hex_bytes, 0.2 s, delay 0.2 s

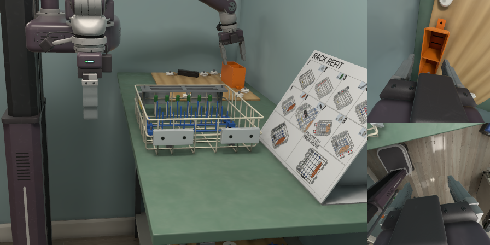R -190 286 966, 0 100 0, 18 0 -98, 94. L 230 344 1960, 21 98 4, -95 22 -23, 73. Base. Camera 459, 1 31 95, 100 -4 0

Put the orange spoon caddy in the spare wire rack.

80080080080080080000080181283180C801800396800800800
